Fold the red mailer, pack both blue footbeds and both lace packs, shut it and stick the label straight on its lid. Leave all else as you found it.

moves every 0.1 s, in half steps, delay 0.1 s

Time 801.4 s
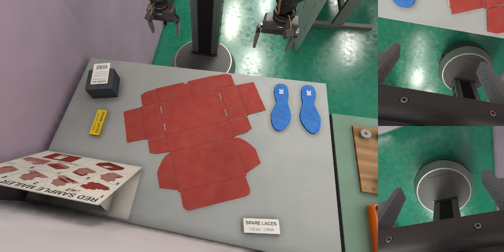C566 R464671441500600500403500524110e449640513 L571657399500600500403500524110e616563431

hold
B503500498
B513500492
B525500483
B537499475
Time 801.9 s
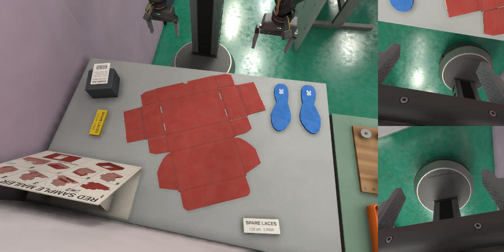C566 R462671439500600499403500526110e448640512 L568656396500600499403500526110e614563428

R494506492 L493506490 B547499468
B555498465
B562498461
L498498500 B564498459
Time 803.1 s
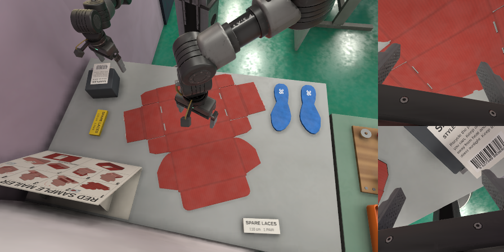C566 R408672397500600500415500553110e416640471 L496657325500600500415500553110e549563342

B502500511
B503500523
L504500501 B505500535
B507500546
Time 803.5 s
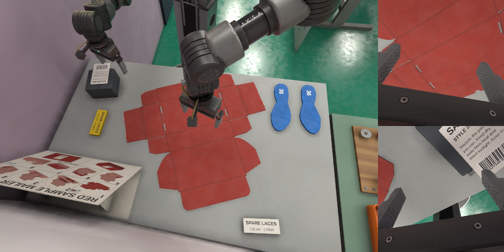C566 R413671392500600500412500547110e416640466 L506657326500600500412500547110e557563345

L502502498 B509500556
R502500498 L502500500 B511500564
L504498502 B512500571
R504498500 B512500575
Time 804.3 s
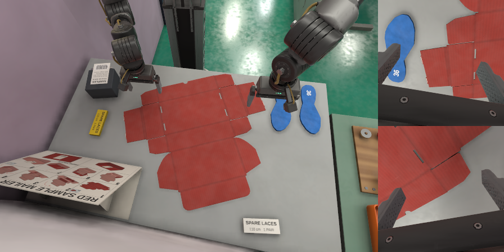C566 R450671363500600500401500510110e424640435 L562657337500600500401500510110e599563372

B511500566
R497500501 B510500559
B508500548
B506500539
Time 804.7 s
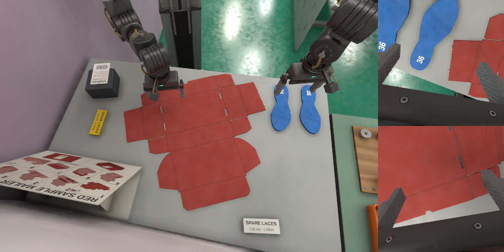C566 R471671355500600500400500492110e432640419 L586657350500600500400500492110e616563392

R497500501 L496500498 B504500526
B503500512
R496500500 L495498497
hold
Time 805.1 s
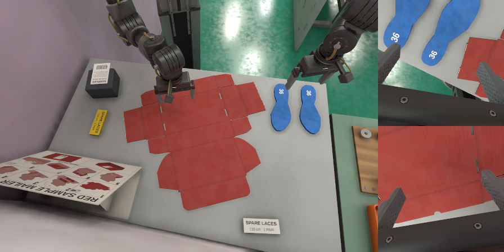C566 R479671353500600500401500485110e437640413 L593657355500600500401500485110e622563402

hold
R499498502
hold
hold
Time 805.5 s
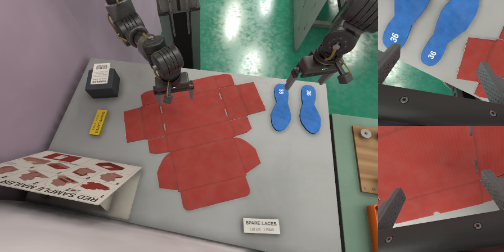C566 R478671353500600500401500485110e436640414 L593657355500600500401500485110e622563401

hold
hold
E490502
E466505
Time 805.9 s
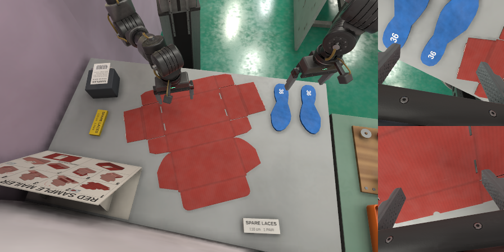C566 R478671352500600500401500485110e436640414 L593657355500600500401500485110e622563401

E441509
E428511
E439509
hold
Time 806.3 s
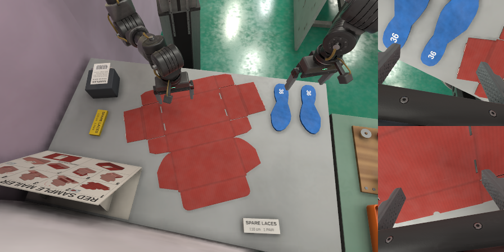C566 R478671353500600500401500485110e436640414 L593657355500600500401500485110e622563401

hold
hold
hold
hold
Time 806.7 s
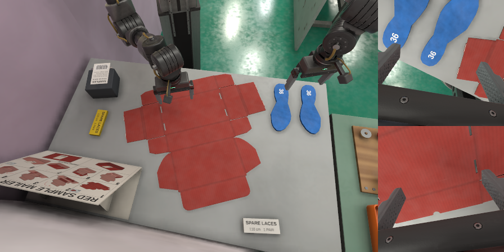C566 R478671353500600500401500485110e436640414 L593657355500600500401500485110e622563401

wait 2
R497502491487498494495
R494504483474498486491
R491504480466496483500
R491502480466496483495
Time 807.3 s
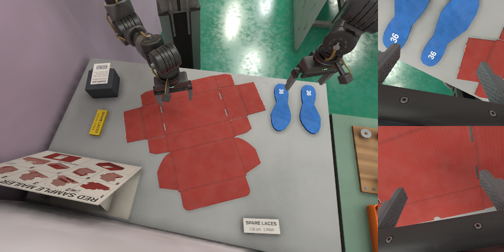C566 R478672351504600491401503484101e433641416 L593657355500600500401500485110e622563401

R493502481466496483500
R493504479466496483495
R493504479466496485500
R493504479466498485496
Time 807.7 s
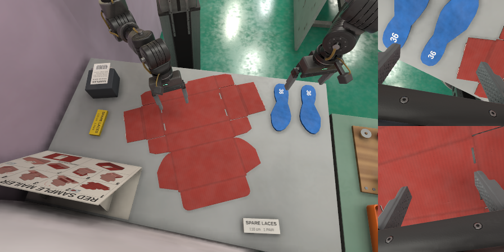C566 R476672347517593468403510480091e425644425 L593657355500600500401500485110e622563401

R491504480466498483500
R491504480464496482495
R493502481464496482500
R491502476468496483500
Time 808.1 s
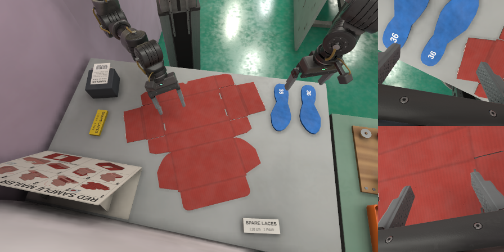C566 R475673342528580447405516474082e413645431 L593657355500600500401500485110e622563401

R487506464479498491500
R482510445492500501500
R474512421504500511500
R469516408515502519497
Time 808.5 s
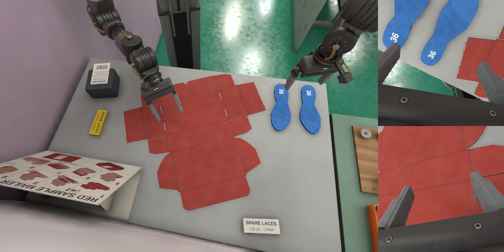C566 R472675333533570436406517470082e409644428 L593657355500600500401500485110e622563401

R466516402523504524500
R471514409523504522500
R481506440514502514500
hold
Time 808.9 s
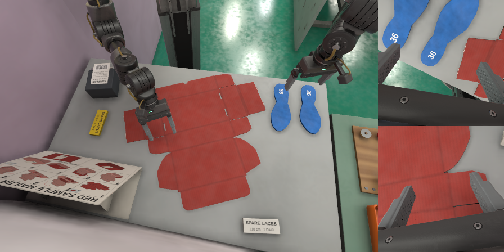C566 R466678315521581445404508474079e415641412 L593657355500600500401500485110e622563401

hold
R497498504
hold
hold
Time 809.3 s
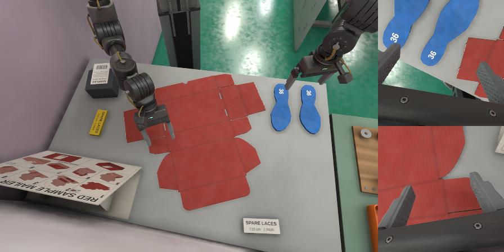C566 R465678313519583447404506474079e416640409 L593657355500600500401500485110e622563401

hold
hold
hold
hold
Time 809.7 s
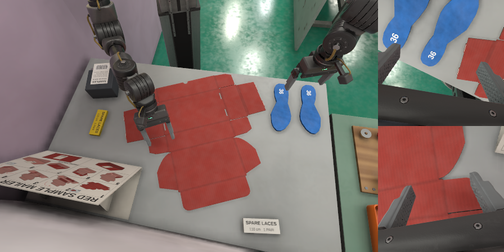C566 R465678312519583447404506474079e416640409 L593657355500600500401500485110e622563401

L493502495498502502500
L476508482493508503500
L451514464487518506500
L421520446478526511500e480536485
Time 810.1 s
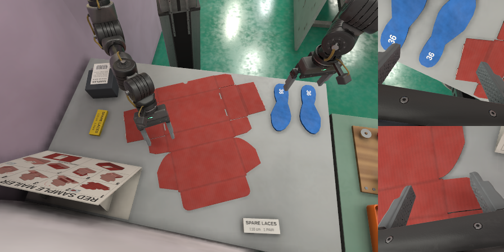C566 R465678313519583447404506474079e416640409 L591658353499600498401499488110e622564401

L393522431470532514500e474556486
L366520421463536517500e466568485
L347514416457538518500e458578485
L331504412451536519500e451590491
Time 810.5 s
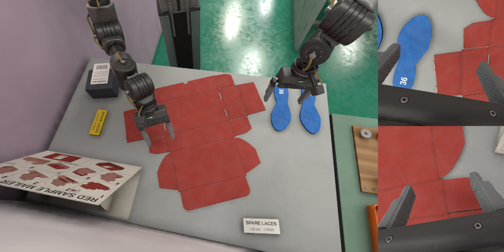C566 R465678313519583447404506474079e416640409 L566662338485596477402488515110e613578396

L331490414447528518500e447598500
L338476419445518516500e440606509
L355466427445506514500e434614522
L386462436452494513500e430616536
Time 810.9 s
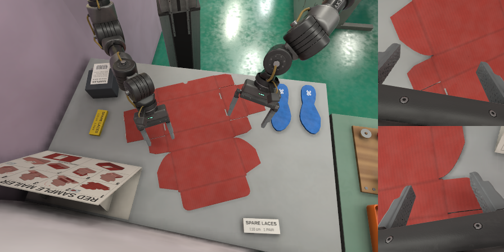C566 R465678313519583447404506474079e416640409 L536661322469583453408486536110e604593396

L425468448460482508500e426616547
L465482462471470504500e422610559
L501500480484464500500e423602569
L532522501496460497500e424592575
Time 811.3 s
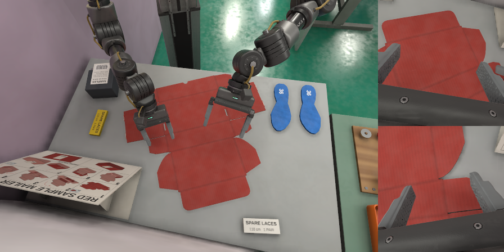C566 R465678313519583447404506474079e416640409 L519655311474564427404491526110e585620407

L551544522509458495500e427582578
L560560542519460497500e430568576
L561568554525466498500e439554572
L555570563527472498500e448540565
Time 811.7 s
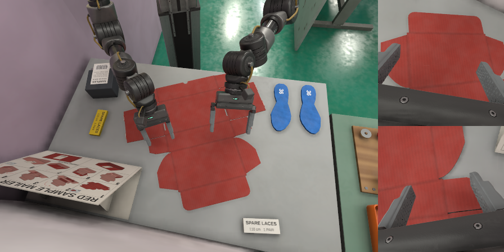C566 R465678313519583447404506474079e416640409 L527662314493568427400492502110e574632419

L545564562527476498500e458530552
L534552554522482499500e468520540
L522538540516488500500e480514527
L513520522508494499500e492506515
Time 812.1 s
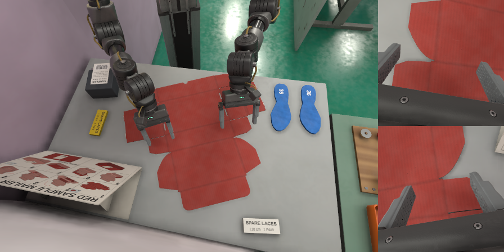C566 R465678313519583447404506474079e416640409 L536675326504580441401494485110e564639430

Le497502504
hold
L500500500
hold
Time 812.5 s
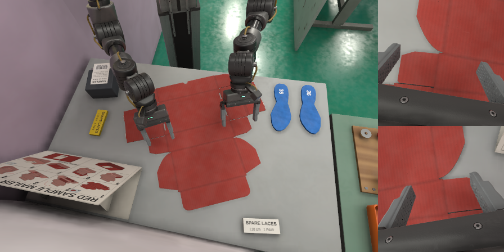C566 R465678313519583447404506474079e416640409 L538678329506583444402494482110e562640432

R500500498 L502502498500500500489
R503518468 L512518472
R505540430498500500500 L526538437498498500478
R507554404498502502500 L536552412
R507556400498502502500 L538556407498500500493
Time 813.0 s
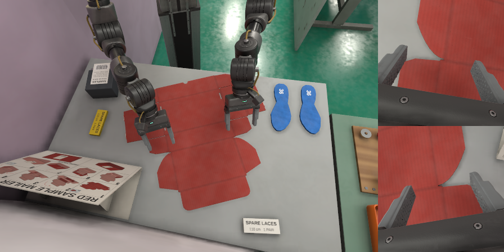C566 R465681306519582446404506474079e418638403 L541681324506582443402495481088e560639428

R507548414496502499500 L534550420496500499500
R506540432496500499500 L528542437
R504532458 L516534460
R504530474 L508530475
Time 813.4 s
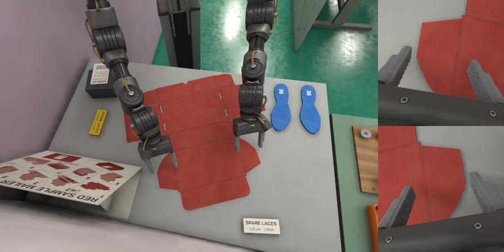C566 R466692288519581445403505475079e425629387 L548692307507581442402495481081e557633414

R503528490 L502528490
R505522497 L499522496
R504516501 L496516499
R502510500 L498510500
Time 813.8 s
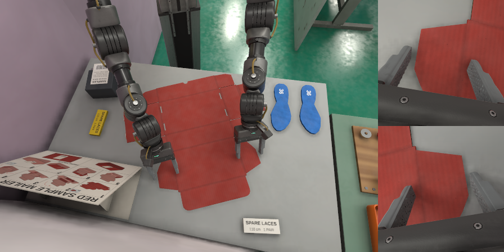C566 R467698285519581445403505474079e429625382 L548698303507581442402495481081e555630409

L498510498500500500500
hold
hold
R505504497 L495506495
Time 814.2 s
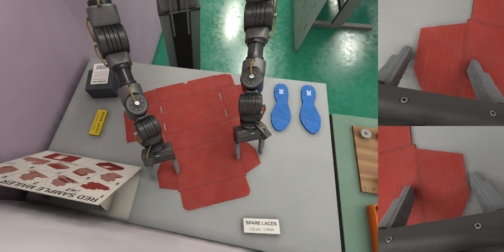C566 R467698285518581444403504474079e430624381 L548698303508581442402496481081e555630408

R509502495 L489504494
R513500496 L487502492
R510500498 L489502494
R510494500 L490496497
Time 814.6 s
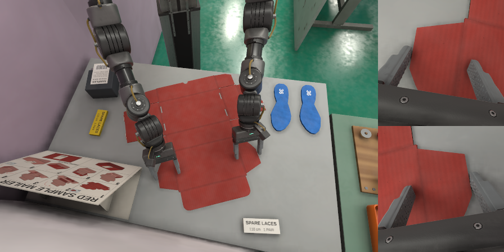C566 R469698284518581444403504475079e431624381 L547698302508581442402496480082e554630407

R510486502 L490490498500502502497
R510478503 L490480498
R514476504 L488474498
R516472504 L484470498
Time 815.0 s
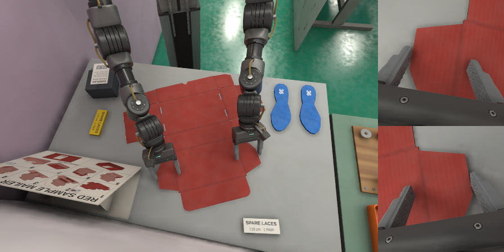C566 R469696284517581444403504475080e430625382 L547697302508581442402496480080e554630408

R519468505 L481468495
R525466506 L475466494
R525468506 L475468494
R508486501 L492484497
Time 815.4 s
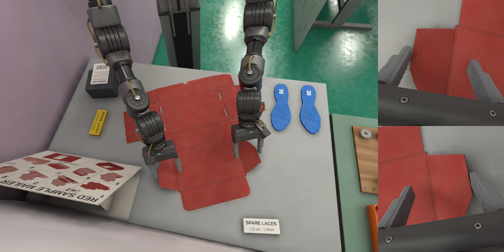C566 R471689285517581444403503475080e429626384 L544689302509581442402496480080e554630409

R484510496 L516508502
R473542494 L527540506
R475562494 L525562506
R486546498 L514546504
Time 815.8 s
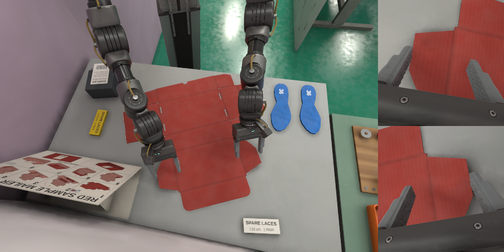C566 R468694284518581445403504475079e429625382 L547694302507581442402495481079e555630409

L504516503
R498500502
hold
hold
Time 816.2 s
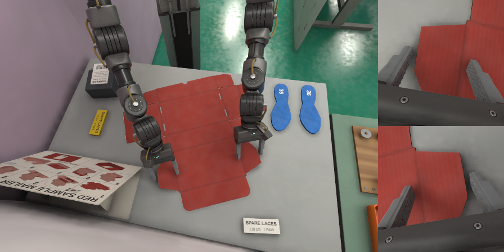C566 R467697284519581444403505474079e429624381 L548698303507581442402495481079e555630409

R516502500 L487502494498498500500
R528502502498500500500 L475502490
R520492501498498500500 L483490493e497496493
R510480503500496498500 L490476498500502502500
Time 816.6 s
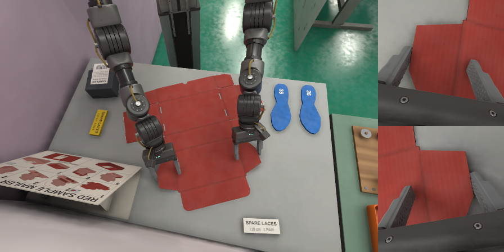C566 R469697284518581444403504475080e431624381 L546698302509581442402495479080e554630407

R515466506501496496500 L484464498499504504500
R525458508501496496500 L474460496499504504500
R539458510501496496500 L461458492497504504500
R551462514503496496478 L451462489499504504479
